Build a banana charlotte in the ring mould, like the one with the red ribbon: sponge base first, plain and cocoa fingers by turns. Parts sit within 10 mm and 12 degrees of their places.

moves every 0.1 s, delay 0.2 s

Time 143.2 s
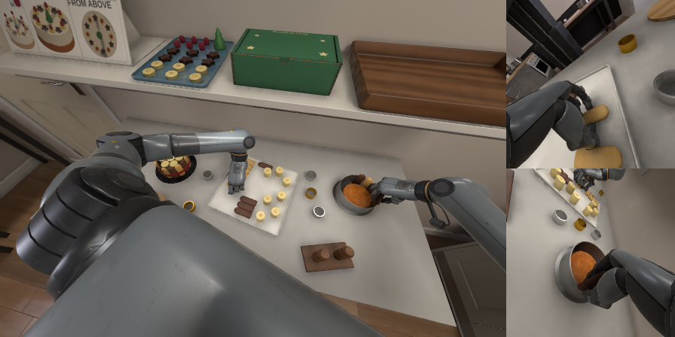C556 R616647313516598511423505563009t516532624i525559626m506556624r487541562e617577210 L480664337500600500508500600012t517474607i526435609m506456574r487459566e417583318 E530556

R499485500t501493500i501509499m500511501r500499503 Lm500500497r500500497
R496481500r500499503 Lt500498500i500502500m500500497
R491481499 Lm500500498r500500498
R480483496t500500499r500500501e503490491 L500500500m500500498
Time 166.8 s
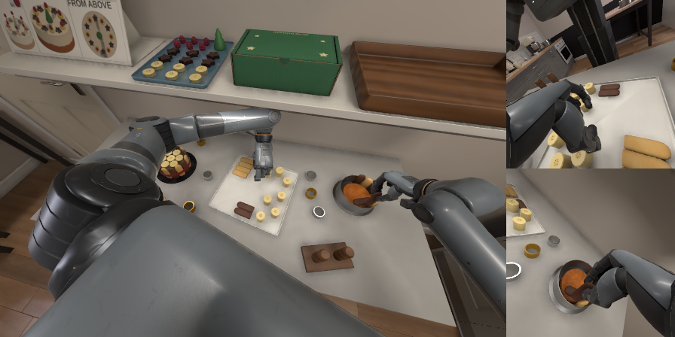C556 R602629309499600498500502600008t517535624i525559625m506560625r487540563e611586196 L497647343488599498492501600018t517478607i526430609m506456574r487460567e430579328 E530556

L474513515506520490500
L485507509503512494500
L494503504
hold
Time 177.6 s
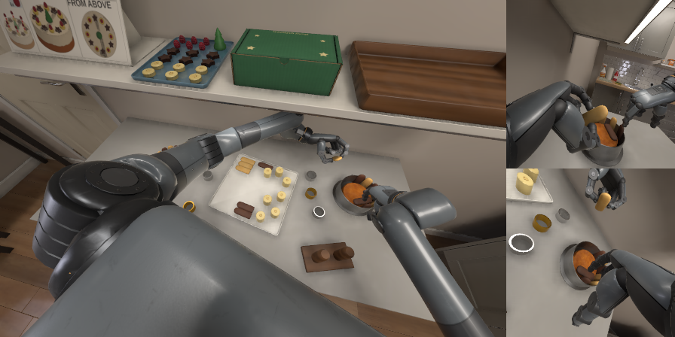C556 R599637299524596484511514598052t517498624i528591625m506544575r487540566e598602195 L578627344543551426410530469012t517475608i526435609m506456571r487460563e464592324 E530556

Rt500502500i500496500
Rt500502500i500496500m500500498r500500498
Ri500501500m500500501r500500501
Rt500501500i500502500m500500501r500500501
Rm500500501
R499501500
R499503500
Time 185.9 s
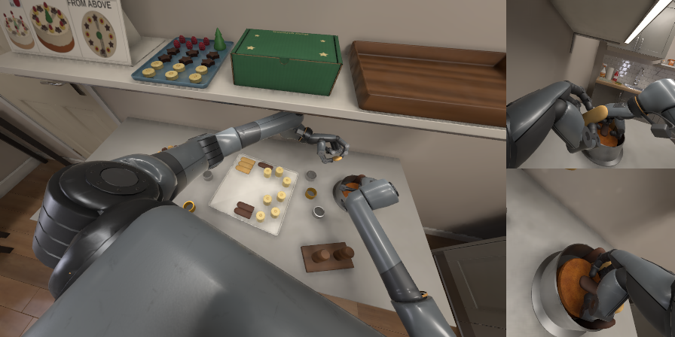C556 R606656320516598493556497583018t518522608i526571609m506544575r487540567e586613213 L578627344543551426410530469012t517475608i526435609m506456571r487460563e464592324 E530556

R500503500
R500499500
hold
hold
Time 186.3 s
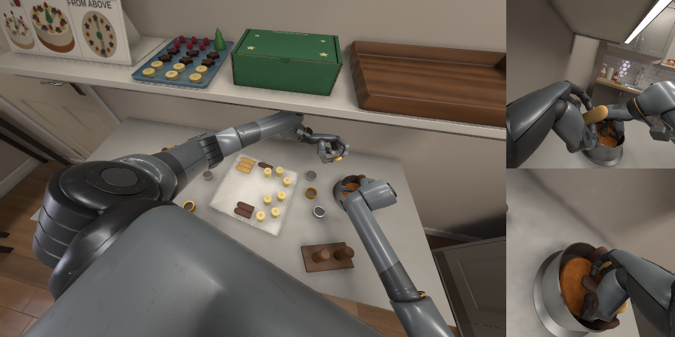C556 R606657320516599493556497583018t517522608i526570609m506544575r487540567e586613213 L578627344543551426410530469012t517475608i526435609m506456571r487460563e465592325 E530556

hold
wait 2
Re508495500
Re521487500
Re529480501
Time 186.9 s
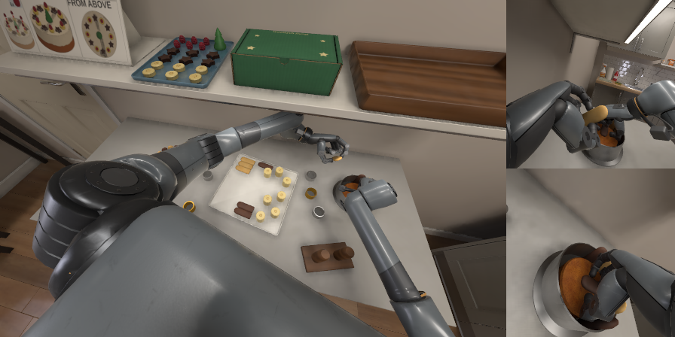C556 R606657320516598493556497583018t517522608i526571609m506544575r487540567e587612213 L578627344543551426410530469012t517475608i526435609m506456571r487460563e465592324 E530556

Re531476503
R500499500e529474505
R500499501e526473506
R500499500e518480505
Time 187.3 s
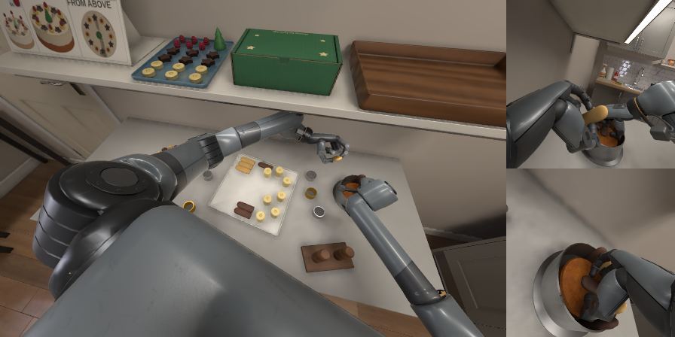C556 R605657320516598493556497583018t517522608i526571609m506544575r487540567e600602214 L578627344543551426410530469012t517475608i526435609m506456571r487460563e464592325 E530556

Re508491501
hold
hold
R500501500t500504500i500496500
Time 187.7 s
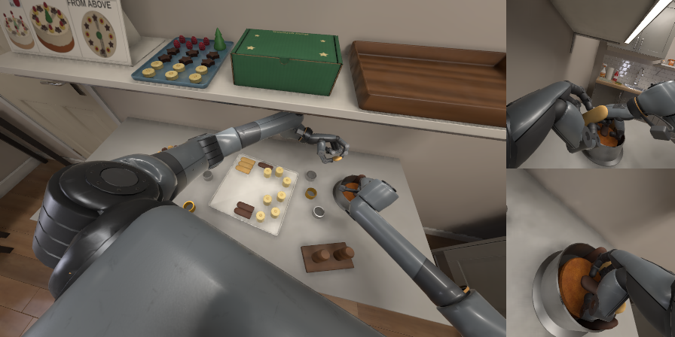C556 R605657320516598493556497583018t517522608i526571609m506544575r487540567e604597215 L578627344543551426410530469012t517475608i526435609m506456571r487460563e464592324 E530556

Rt500505500i500495500
hold
Ri500495500
R500500500t500498500i500499500
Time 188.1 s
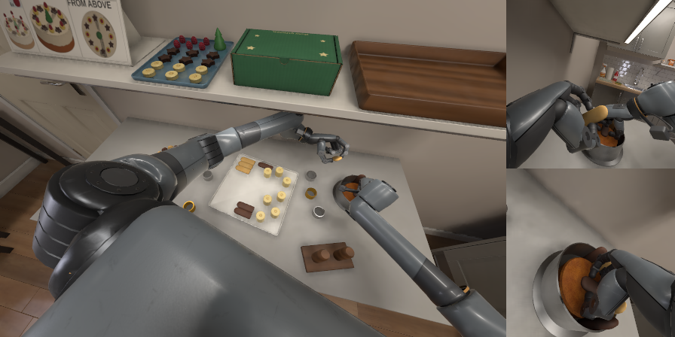C556 R606657320516598493556497583012t517526608i526566609m506544575r487540567e604597215 L578627344543551426410530469012t517475608i526435609m506456571r487460563e464592324 E530556

Rt500499499m500500498r500500498
Rt500502499i500498499m500500497r500500497
Rm500500497
Rt500502500m500500497r500500498
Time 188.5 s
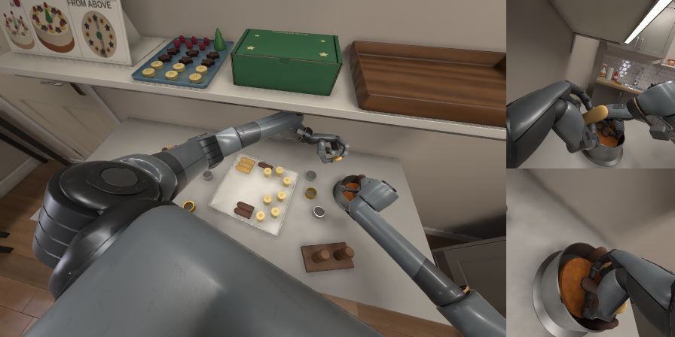C556 R606657320516598493556497583013t517525607i526565609m506544573r487540565e604597215 L578627344543551426410530469012t517475608i526435609m506456571r487460563e465592324 E530556

hold
R499499501r500501499
R498497501
R496495501
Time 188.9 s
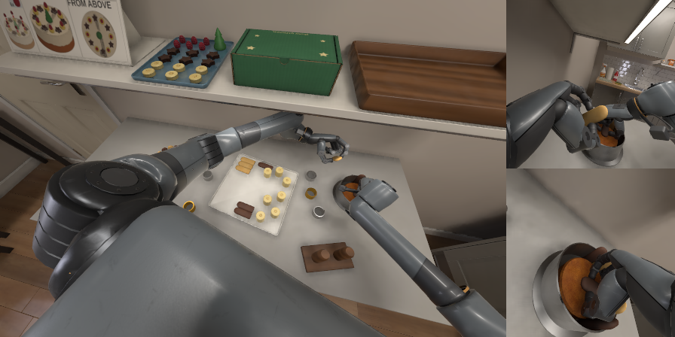C556 R605657320516598493556497583012t517526608i526565609m506544570r487541563e604597215 L578627344543551426410530469012t517475608i526435609m506456571r487460563e464592324 E530556

R496491502
R496484502
R498477500
R499473500
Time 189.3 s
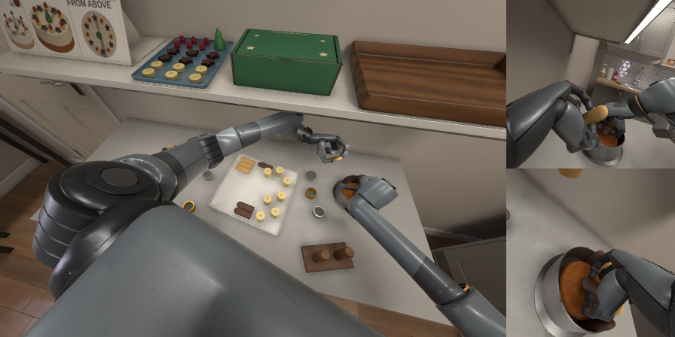C556 R604652321516598493556497583012t517526608i526565609m506544570r487541563e605597216 L578627344543551426410530469012t517475608i526435609m506456571r487460563e464592324 E530556

R499472500
R494478498
R487485494
R471492487e499502496
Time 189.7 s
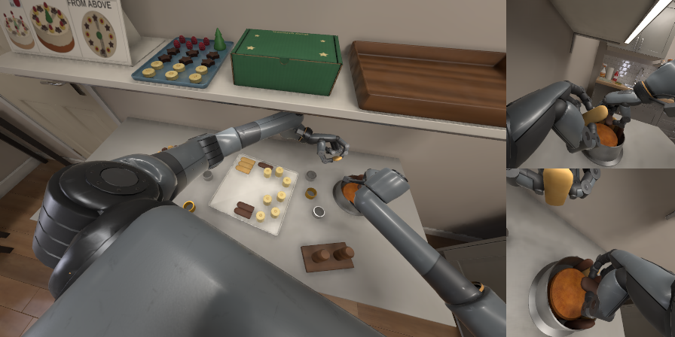C556 R602641320516598493555497583012t517526608i526565609m506544570r487541563e606594216 L578627344543551426410530469012t517475608i526435609m506456571r487460563e464592324 E530556

R456496482e495507496
R447499480e489513499
R444500481e485517502
R445500484500500500500e483517508
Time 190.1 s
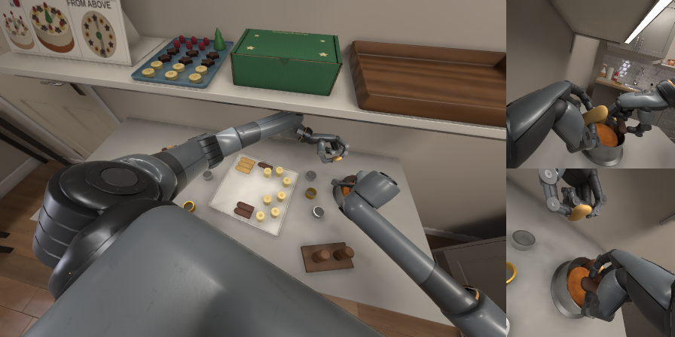C556 R586640314516598493555497583012t517526608i526565609m506544570r487541563e604597215 L578627344543551426410530469012t517475608i526435609m506456571r487460563e464592324 E530556

R446501487e482516512
R447501491500497500500
R447501494500493500500
R448502497499488500500
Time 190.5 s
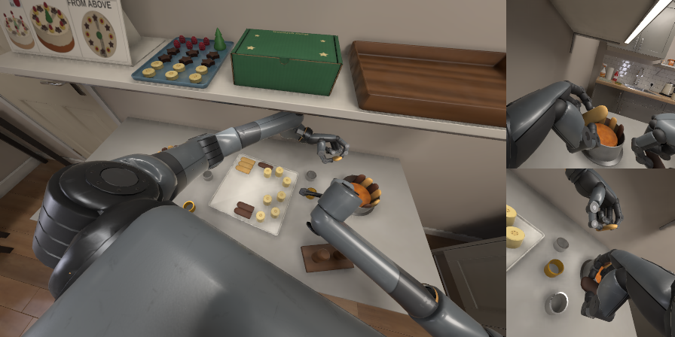C556 R559640308516598494553496585012t517526608i526565609m506544570r487541563e596604219 L578627344543551426410530469012t517475608i526435609m506456571r487460563e465592324 E530556

R449503500499485500500e487506518
R451504504500484501500e487504520
R452504508500484501500e486503521
R453505511500484500500e484502523
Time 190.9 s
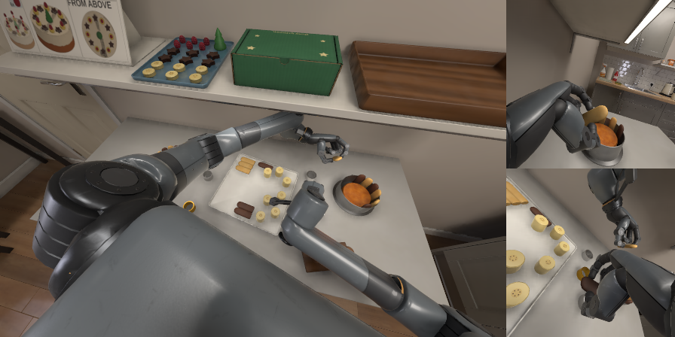C556 R540641308517598497536497593012t517526608i526565609m506544570r487541563e590608227 L578627344543551426410530469012t517475608i526435609m506456571r487460563e465592325 E530556

R454506513500484500500e483501524
R455506517500484501500e482500525
R456506521500484501500e481498526
R457507524500483501500e479495527
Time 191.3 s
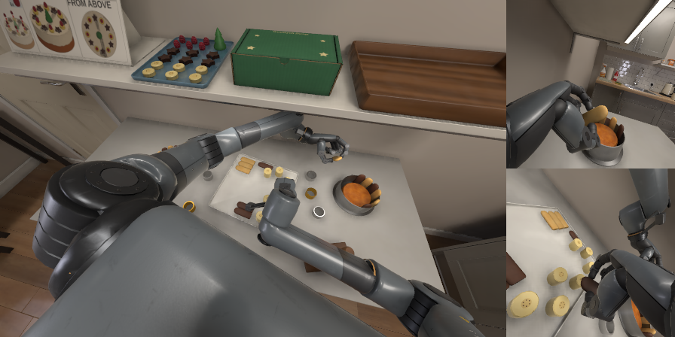C556 R517644316518598501509497600012t517526608i526565609m506544570r487541563e582608238 L578627344543551426410530469012t517475608i526435609m506456571r487460563e465592325 E530556

R459508527500484501500e479493526
R461508529500485501500
R465507528500486501500
R476505521500490501500
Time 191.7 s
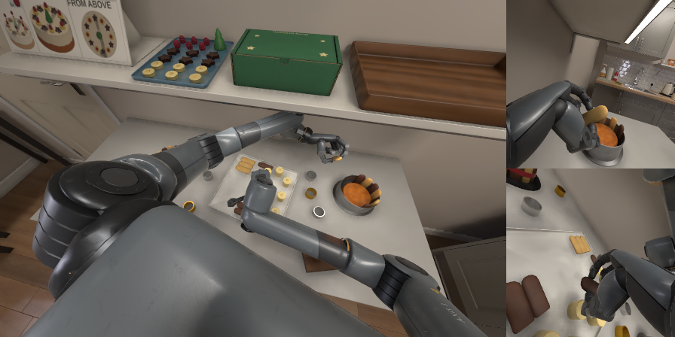C556 R501647326517598505488497599012t517526608i526565609m506544570r487541563e572606250 L578627344543551426410530469012t517475608i526435609m506456571r487460563e465592324 E530556

R488503513501495501500
R496501506501498501500
hold
hold
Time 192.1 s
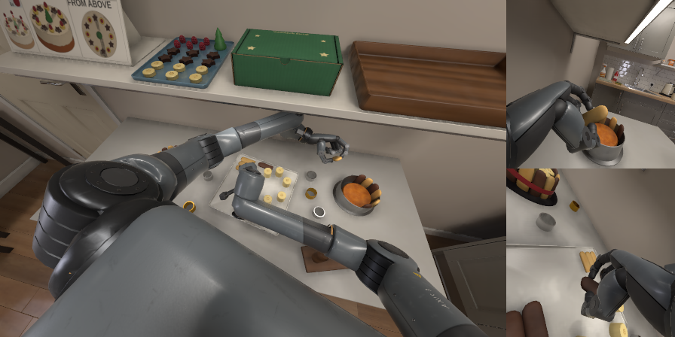C556 R494649332516598506478497598012t517526608i526565609m506544570r487541563e567604255 L578627344543551426410530469012t517475608i526435609m506456571r487460563e465592324 E530556

hold
hold
R501503500
R501506500
R500511499
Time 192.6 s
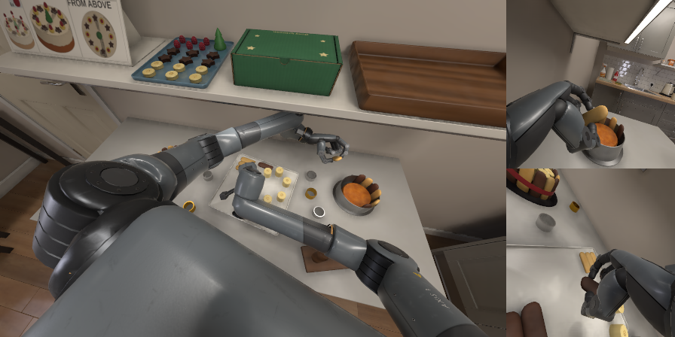C556 R494649333516598507478497598012t517526608i526565609m506544570r487541563e567604254 L578627344543551426410530469012t517475608i526435609m506456571r487460563e465592324 E530556

R500516499
R500519500
R500520500e498502499
R500519500e498501500
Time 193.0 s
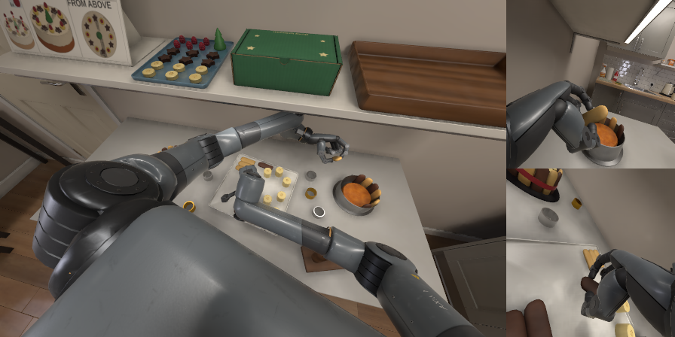C556 R494657332516598507479497598012t517526608i526565609m506544570r487541563e566605253 L578627344543551426410530469012t517475608i526435609m506456571r487460563e465592324 E530556

R500517500
R499513499
R500508499
R500504500
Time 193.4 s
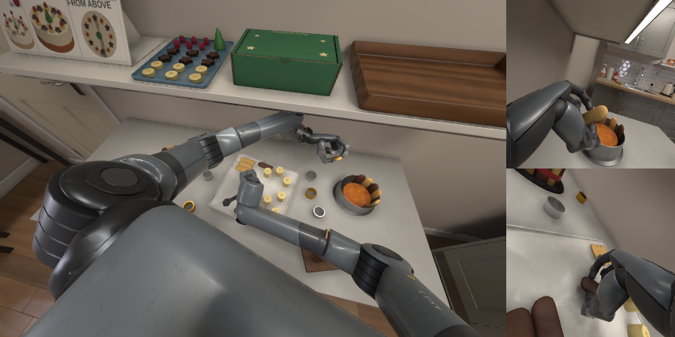C556 R494663332516598507479497598012t517526608i526565609m506544570r487541563e565606252 L578627344543551426410530469012t517475608i526435609m506456571r487460563e464592324 E530556

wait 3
Ri500499500
Rt500499500i500501500
Rt500498500i500502500
Rt500497500i500502500
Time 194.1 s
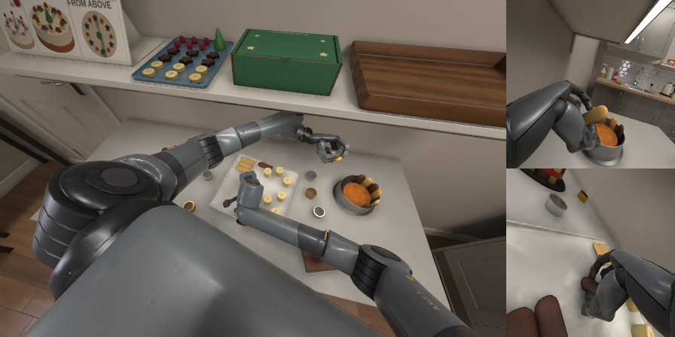C556 R494664333516599507479497598012t517526607i526566609m506544570r487541563e565606252 L578627344543551426410530469012t517475608i526435609m506456571r487460563e465592325 E530556

Rt500497500i500503500
Rt500496500i500504500
hold
Ri500503501
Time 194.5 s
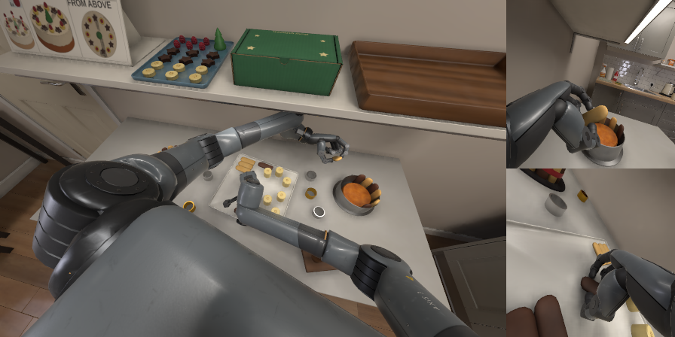C556 R494664333516599507479497598018t517522607i526569608m506544570r487541563e565606252 L578627344543551426410530469012t517475608i526435609m506456571r487460563e465592324 E530556

hold
Rt500499501
Rt500501500
R500499500
R500493500
R500485500
R500475500m500500502r500500502
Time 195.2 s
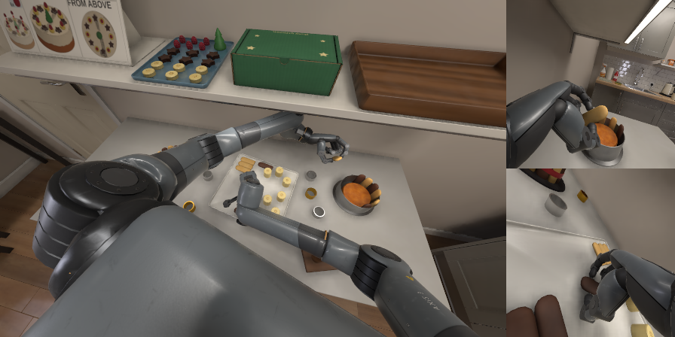C556 R494663332516599507479497598019t517522607i526571609m506544570r487541563e565606252 L578627344543551426410530469012t517475608i526435609m506456571r487460563e465592324 E530556

R500468500i500499500m500500503r500499503
R499472500m500500503r500499503
R499481500m500500502
R500490500m500500502r500500501e502496504
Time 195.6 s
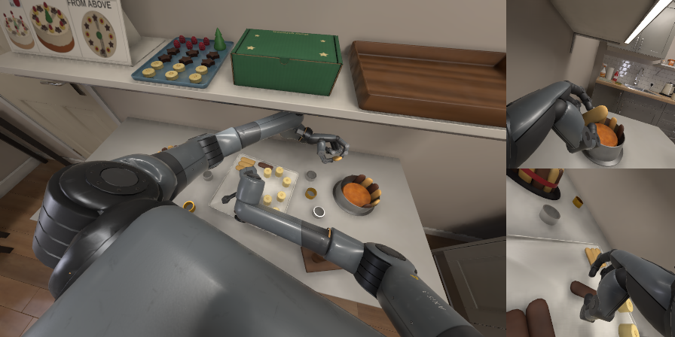C556 R494652333516599507478497598019t517522607i526571609m506544573r487541565e567604254 L578627344543551426410530469012t517475608i526435609m506456571r487460563e464592324 E530556

hold
hold
hold
hold
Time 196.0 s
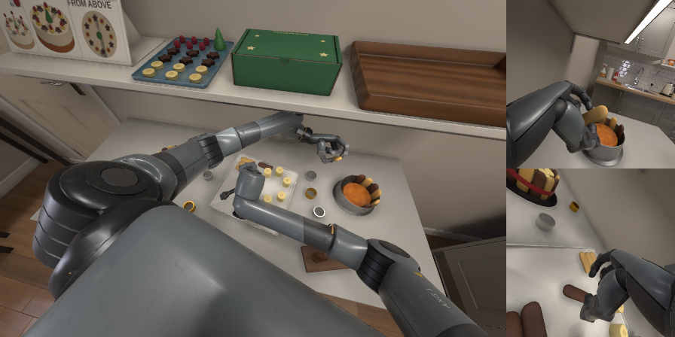C556 R494649332516598507478497598019t517522607i526570609m506544575r487540566e568604255 L578627344543551426410530469012t517475608i526435609m506456571r487460563e465592324 E530556

Rt500500502i500502502m500500501
Rt500495508i501509510m500501512
Rt500483515i502522515m500510531
Rt500473513i502528511m500538545
Rt500472506i502521504m500559535
Rm500551516
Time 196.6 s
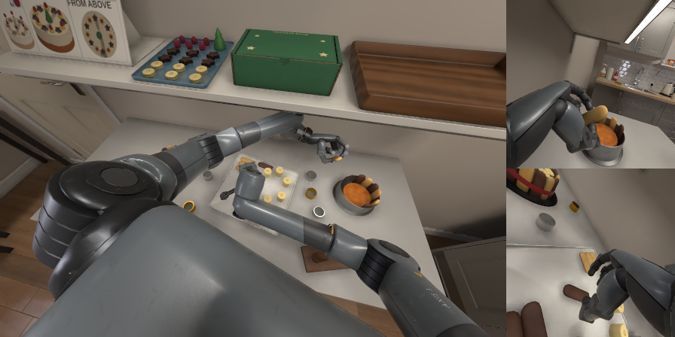C556 R494649332516598507478497598041t517511620i527588623m506548599r487540566e568604255 L578627344543551426410530469012t517475608i526435609m506456571r487460563e465592324 E530556

Ri501505499m500525501
Rm500510499
hold
hold
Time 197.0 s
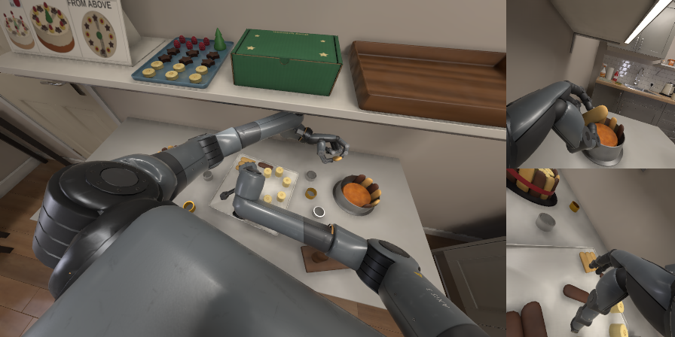C556 R494649332516598507478497598096t517488622i529605624m506604625r487540566e568604255 L578627344543551426410530469012t517475608i526435609m506456571r487460563e465592324 E530556

Rt500502501m500499500
R504499497500499500500t500512502i499494501m500494500
R511497492t500517502i499489501m500488500
R524494483499497501500i499489501m500488500
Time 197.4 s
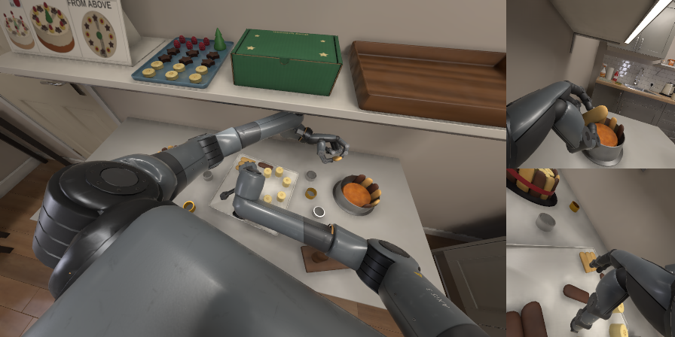C556 R495648332516598507478497597096t517491623i529604624m506605625r487540566e568604254 L578627344543551426410530469012t517475608i526435609m506456571r487460563e465592324 E530556

R537491475499495502500t500509500i499488500m500488500
R545491472499495502500t500510500i499489500m500488500e549494470
R548491473499495502500t500512500i499490500m500488500e549488468
R550491475498494502500t500511500i499489500m500488500e548484464
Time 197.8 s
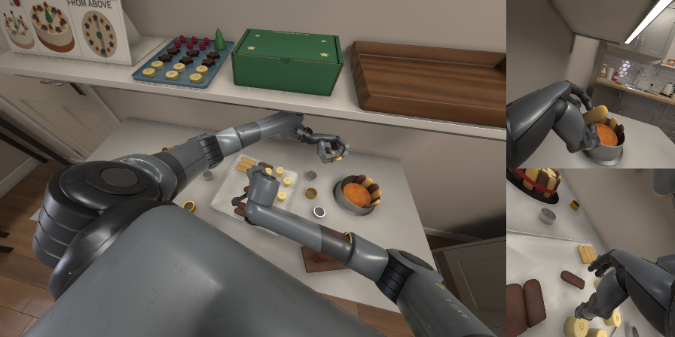C556 R507646324514599507473497596067t517506624i527590625m506591625r487540566e584603244 L578627344543551426410530469012t517475608i526435609m506456571r487460563e465592324 E530556

R550491477498494502500t500509500i499489500m500488500e545480462
R551492479499494501500t500508500i499488500m500488500e541475462
R552493482499494501500t500500499i500499499m500498499e538469462
R552494485498495502500t500503499i500498499m500498499r500500498
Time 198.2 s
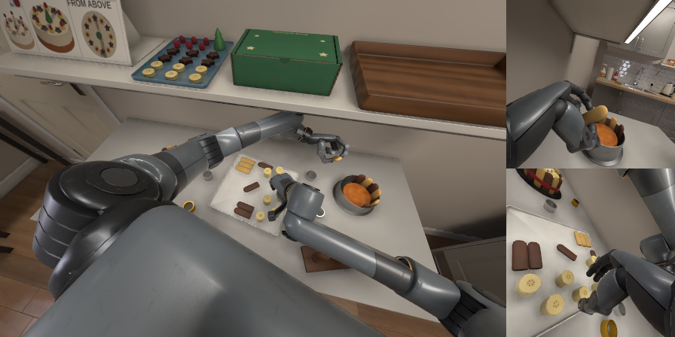C556 R528642313510599507465497594039t517519624i526576625m506575625r487540566e604594227 L578627344543551426410530469012t517475608i526435609m506456571r487460563e464592324 E530556

R552494488498495502500t500503500i500496500m500497500r500500501
R553494491498494501500t500502500i500498500m500498500r500500501
R554495493498494501500t500502500i500499500m500499500r500500499
R555496495498494502500t500500499r500500501
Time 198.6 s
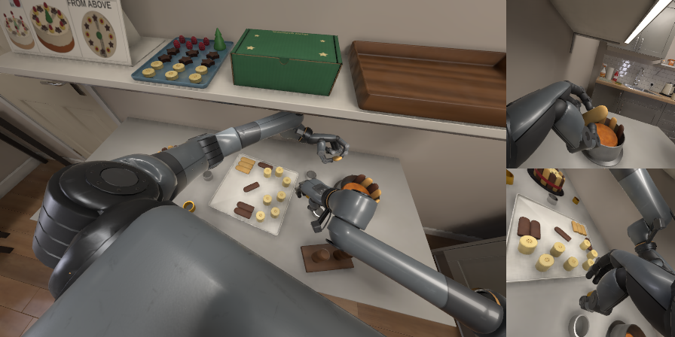C556 R553639306507600505456498590030t517523624i526570625m506570624r487540567e616578212 L578627344543551426410530469012t517475608i526435609m506456571r487460563e464592325 E530556

R557497497498494502500t500503499i500498500m500499500r500500499
R556497500498495502500t500501500i500499500r500500501
R558498503498495501500t500501500
R558498506498495501500t500501500r500500498
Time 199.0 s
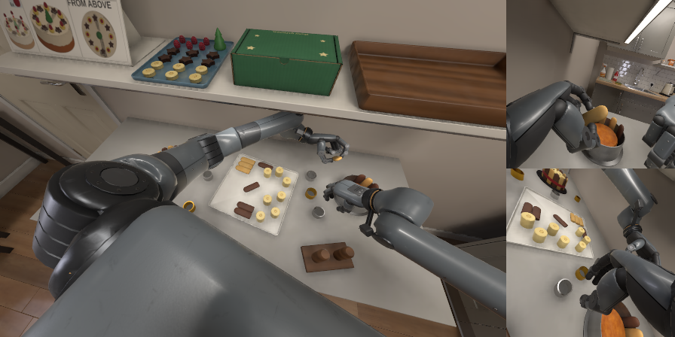C556 R577637305504600503448499585028t517525623i526570624m506570624r487540566e621560205 L578627344543551426410530469012t517475608i526435609m506456571r487460563e464592325 E530556

R558499507498495502500t500500501i500499500m500499500r500500501
R556500509498494502500t500501500r500500499
R550500510498494501500t500502500m500499500r500500499
R535500508499496501500t500499500r500500501
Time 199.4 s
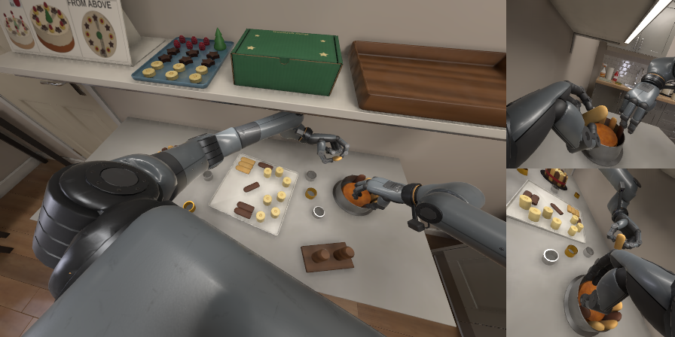C556 R603637308501600501441500581027t517525624i526569624m506569624r487540566e622553208 L578627344543551426410530469012t517475608i526435609m506456571r487460563e464592324 E530556

R519500504499498501500t500499500
R507500501r500500501
R502500500
hold
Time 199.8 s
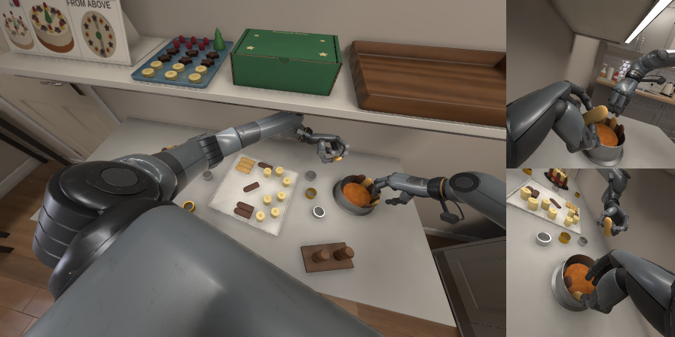C556 R613637310499600500438500579027t517525623i526569624m506568624r487540567e622555211 L578627344543551426410530469012t517475608i526435609m506456571r487460563e464592324 E530556

hold
hold
R500503500i500499500
R499506499t500503500m500499500r500500499
R499510499500499500500t500502500r500500501
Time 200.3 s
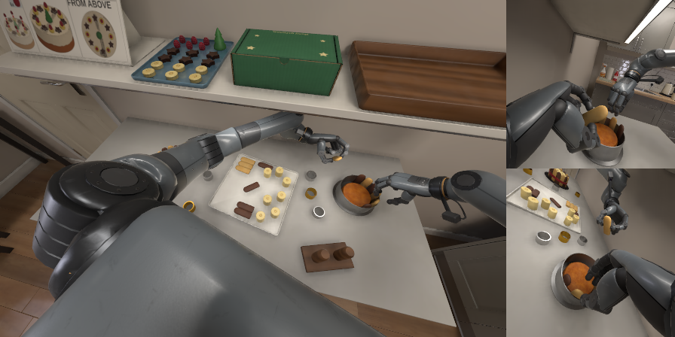C556 R613638310500600500438500579027t517525623i525569624m506568624r487540567e622556211 L578627344543551426410530469012t517475608i526435609m506456571r487460563e464592324 E530556

R500514499t500501500m500500501r500500501
R500517499t500502500i500499500m500499500r500500499
R501516500t500499500i500500501m500501500r500500499
R500512500t500502500i500499500m500499500r500500499
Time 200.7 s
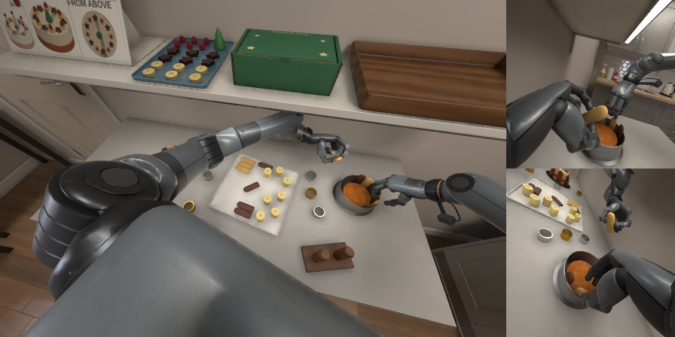C556 R613643310500600500438500578024t517527623i525568624m506568625r487540567e622559212 L578627344543551426410530469012t517475608i526435609m506456571r487460563e464592324 E530556

R500508499t500501500m500498500r500500501e500500503
Rt500502500i500498500m500499500r500500501
Rt500502500i500498500m500499500r500500498
Rt499500500i500500499r500500499
